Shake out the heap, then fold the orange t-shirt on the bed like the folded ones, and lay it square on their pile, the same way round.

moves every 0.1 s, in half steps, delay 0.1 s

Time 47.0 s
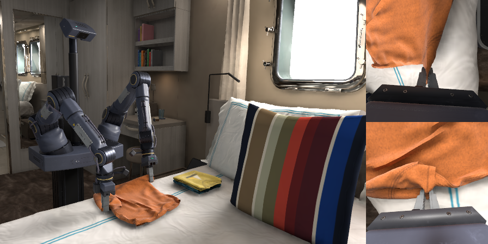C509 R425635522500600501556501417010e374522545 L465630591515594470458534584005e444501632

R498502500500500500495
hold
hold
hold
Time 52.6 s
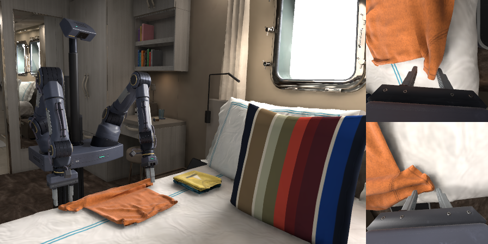C509 R380631526500600500425500434049e360501552 L465630590515594470458534584050e444501631

R500502500
R500500500
hold
hold
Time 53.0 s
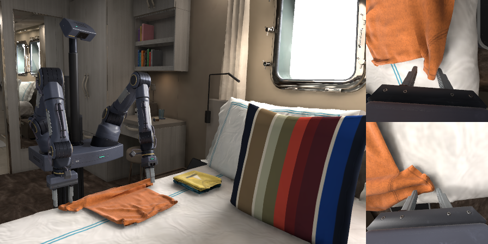C509 R380632526500600500425500434049e360502551 L465631590515594470458534584050e444501631

R498492500 L503488503500498500500
R496484499 L506476507502496500500
R493470496 L511452512504492499500
R490462494 L513436513506488499500
R492452492 L516428517504482499500
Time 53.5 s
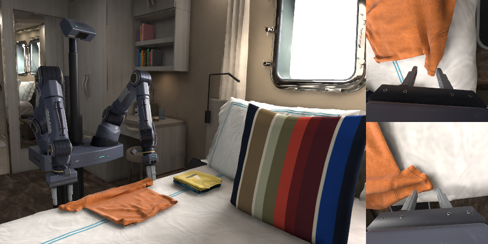C509 R380630526500600500425500434049e358499552 L466628591516594471457533584050e444498635

R492450492 L516438517504480501500
R493450489 L520450516502478501500
R498456490 L523462509500476502500
R503462489498500499500 L526470504499474502500
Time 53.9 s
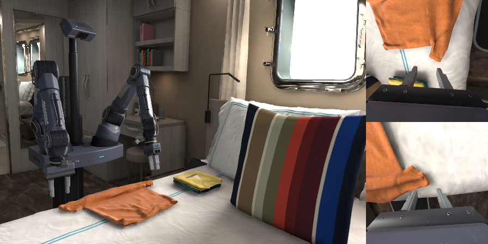C509 R378620524500600500425500434049e353494556 L470614594519595476447531579050e441491646

R509464487 L527472500499474504500
R514466482495498497500 L528474497497474505500
R521468476493496496500 L531476492495472505500
R527470469492496494500 L534480486493470506500
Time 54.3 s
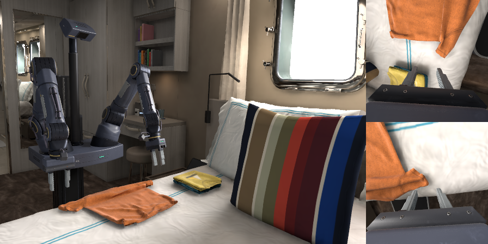C509 R380611521501600499425500433049e350490559 L476607595521596479431530566050e441489649

R532474463490496494500 L535482481494470508500
R537476458488494493500 L536486477492468508500
R541478457487494491500 L535488475490468509500
R539482458487494491500 L533492474488470509500
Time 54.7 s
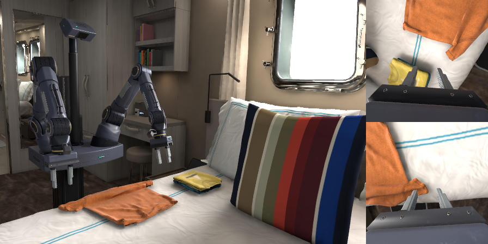C509 R385607514505600493427499431049e350490559 L482604591521596479418528550050e443491649

R538486460489494490500 L531494474490472509500
R530492472492496494500 L522496480491480506500
R519494483495498495500 L513496487495488503500
R507496494 L505498497496494501500
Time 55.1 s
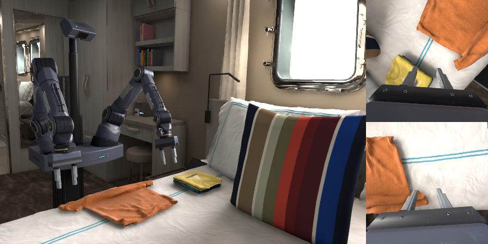C509 R393603506512598486430498428049e351492558 L489603586519595477408526530050e446493647

hold
hold
hold
R506500501498498499500 L498498499500496500500
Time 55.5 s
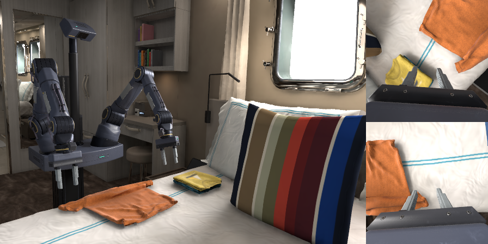C509 R395603504513598484431497428049e351492558 L490603585519595475407525526050e446494647

R516500498497498497500 L497498497498492500500
R533500498494498493500 L496500491496484501500
R547500497493498489500 L493500487495476503500
R563502495491496488500 L491500480491470504500
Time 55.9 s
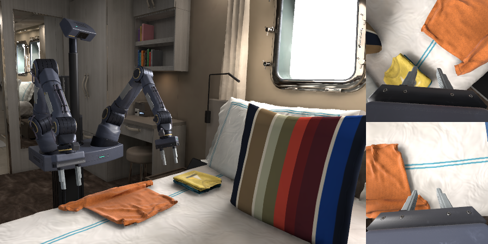C509 R400603504516597481431498427049e352492558 L490603583520595475405525518050e446494646

R570504493490496486500 L494502475488466503500
R570506493490496486500 L495506472488464503500
R570510493490496486500 L496506466489464505500
R568512494491496488500 L498508466489466505500
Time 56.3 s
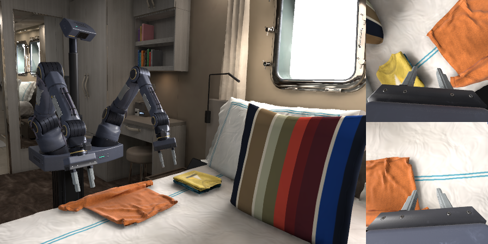C509 R414605502526594476433499426049e357495557 L489604578524593474403523492050e442494640

R567514494491496490500 L499510463489466505500
R563516495492496492500 L501512461489466505500
R561518496494496491500 L500512459489466505500
R561520496496498493500 L500516457489468505500
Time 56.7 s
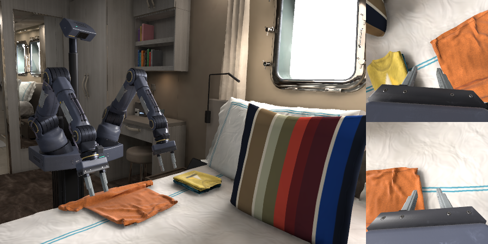C509 R428608500533590472435499424049e365501556 L489606570527592473407517467050e439497631

R554522495497500495500 L502518456489468505500
R555524497 L503520454489470505500
R550526496497498497500 L505522453489470505500
R549532497 L505528453487470505500
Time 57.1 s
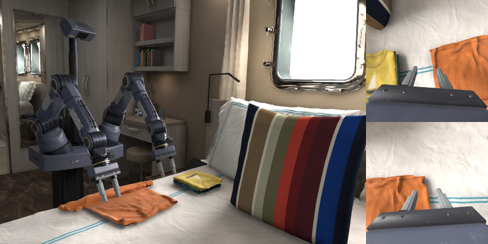C509 R440613499535589470436500423049e373508555 L490611560530591472417511446050e436502622

R542540496 L505534453489472505500
R538540497 L507544453489476505500
R530536497 L508554457491482504500
R520526499500500500500 L507548469493486504500
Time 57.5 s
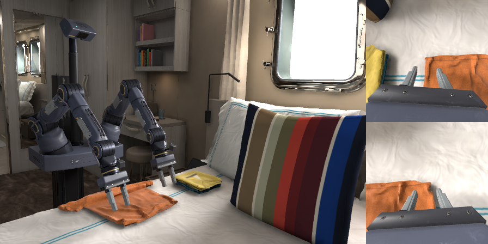C509 R448621498536588470436500423049e380518554 L491619550532590471428503430050e434511613

R510516500 L504528481496492501500
R504504501 L501510494
hold
R500498502
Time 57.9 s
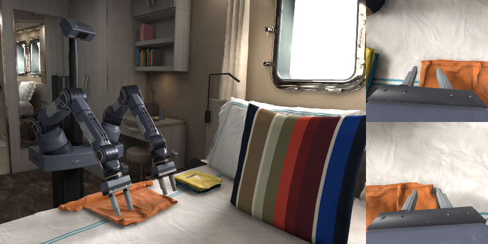C509 R451625498536588470436500423049e382522554 L492625547532590471432500427050e435519608

hold
R498500500 L500500500
R498506500 L500506500
R500514500 L502514500
R500520498 L504522499
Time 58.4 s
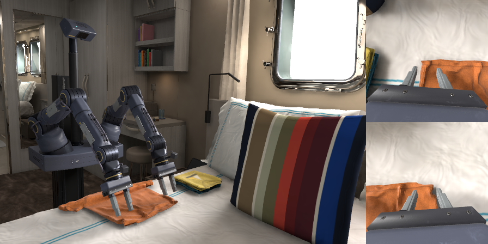C509 R451626498536588470436500423049e383523553 L492626547532590471432500427050e435519608

R499526496 L503526497
R499528496 L503526497
R500528498 L503526497
R500522498 L504524499
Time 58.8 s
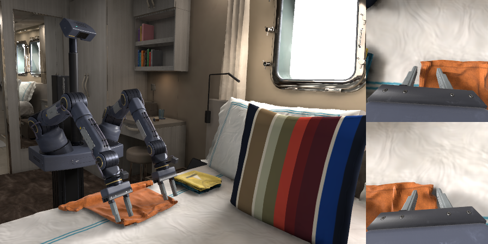C509 R451631497536588470436500423049e384527552 L493631546532590471432500427050e436524606

R500518500 L502518500
R498510500 L500508500
R498502500 L500502500
hold
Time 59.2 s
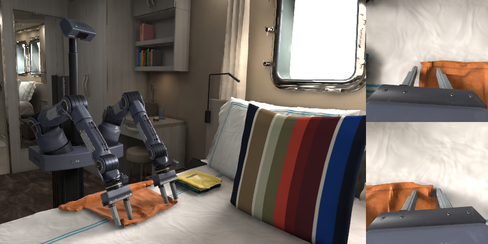C509 R451634496536588470436500423049e384530551 L494634545532590470432500427050e437527605

hold
R498502500500500500460 L500502500500500500460
R498502500500500500460 L500502500500500500460
R498502500500500502460 L500502500500500500460
hold
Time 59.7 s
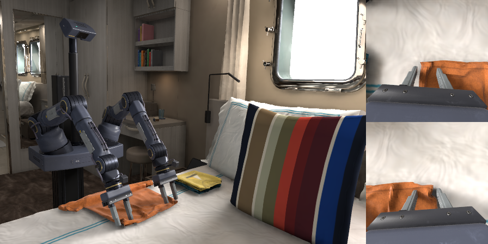C509 R451634496537588470436501423049e384530551 L494634545532590470432500427050e438527605

R498502500498502500460
R496502499498502500490
R496502501499500502492
R496502499500500502500
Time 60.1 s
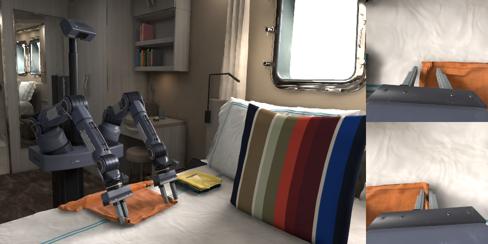C509 R451634497537588470436500423009e385530551 L494634545532590470432500427042e438527605

R496502501500500500495 L496502501500500500465
R496502499
L501502504
hold
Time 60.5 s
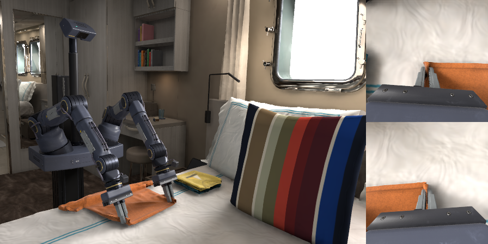C509 R451634497537588470436501423004e384530551 L494634545532590470432500427010e437527605

hold
hold
hold
hold
hold
L499502502500500500500
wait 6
R494496501 L499496504
R493488504500502502500 L496486507
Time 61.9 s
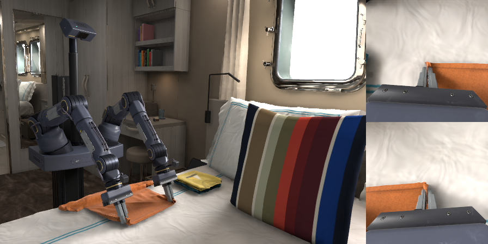C509 R451634497537588470436500423004e384530551 L494634545532590470432500427003e437527605

R490470509 L492470510
R487454513500502502500 L491452513
R481436517501504504500 L486438518
R477426522503504505500 L483426523500498502500
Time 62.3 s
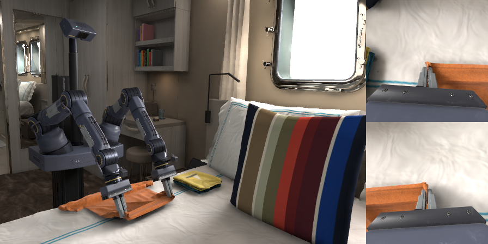C509 R450628499536589470435500424004e383525553 L492628547532590470432500427003e436522607

R474410527503504503500 L477412526502498501500
R472406529503504503500 L476406528
R471404532503504505500 L474404527502500501500e461434534
R469404534504504507500 L472406529e464438539
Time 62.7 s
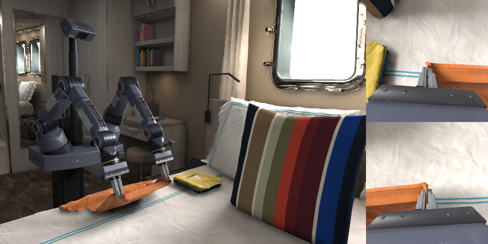C509 R445610504533590471433500426004e378510559 L487610552532590471433500426003e431508614

R465404535503502505500 L471406532503500503500e466440545
R463404536505502505500 L469406534505500505500e469442549
R463408534505502505500 L469408534505500505500e471448550
R463406536506502507500 L467406535505502505500
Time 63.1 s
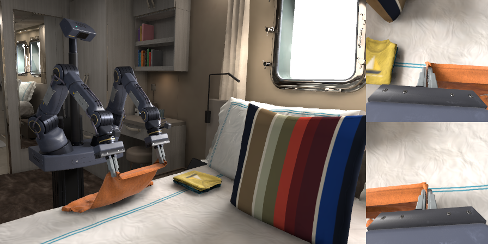C509 R438591511529592474432500427004e370497567 L481591558529592473432500426003e424495623

R464410538 L468410537505502505500
R462406538503502505500 L466408537507502504500
R459406537504502507500 L465408535507500504500
R461406536506502507500 L465406535505500505500
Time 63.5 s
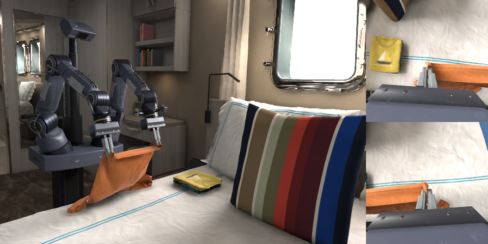C509 R431573519526594476431500427004e359486574 L474573565526594476431500427003e418485635

R463408534506502507500e456472529 L467408533506502507500
R463404534505502505500 L467406535506502507500
R463404536505502505500 L469406532505502505500
R461404534506502507500 L467406533505502505500
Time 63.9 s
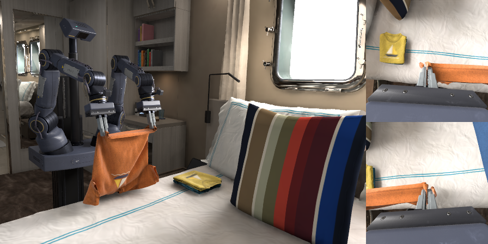C509 R424554526522595479431501428004e349480580 L468554572521595479431499428003e414479647

R463406534504502507500 L469406532507502504500
R464406531504502507500 L468406530507502504500
R464410531505502505500 L470410528505502505500
R468420528505502505500 L471422525505502505500
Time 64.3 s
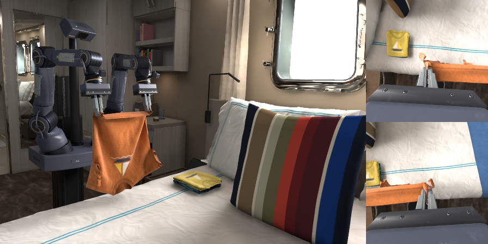C509 R417535532518597482430500429004e340477584 L461535578518597482430500429003e412476656

R473432523503502505500 L477432522
R478444520 L481446517505500503500
R484462512503500503500 L488464511
R489478507 L494478508
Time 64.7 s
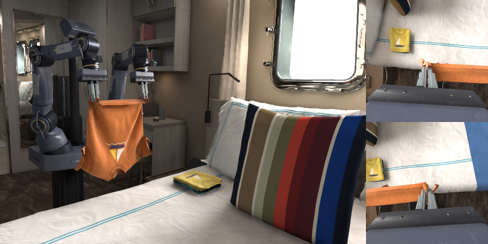C509 R412523537516597484429500429004e336476585 L457523582515598484429500429003e411475660

R495490503
hold
hold
hold
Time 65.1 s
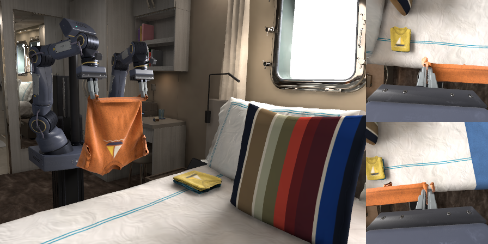C509 R411521537515598486429500429004e335476585 L457521583515598485429500429003e411475660

R511458485 L511458485
R524418470 L524418470
R528408464 L528408464
R517442477 L518444479
